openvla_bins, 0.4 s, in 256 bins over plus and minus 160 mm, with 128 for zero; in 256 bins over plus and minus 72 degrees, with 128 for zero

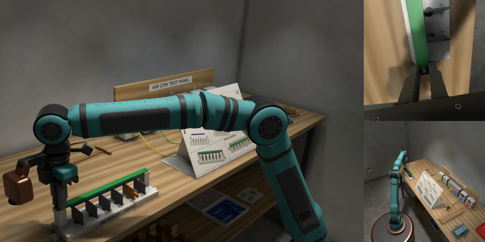R -325 216 926, -6 93 36, 80 26 -54, 16. Base. Camera 649, 6 -93 -36

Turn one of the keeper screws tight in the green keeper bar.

128 128 128 133 52 99 37 128 128 128
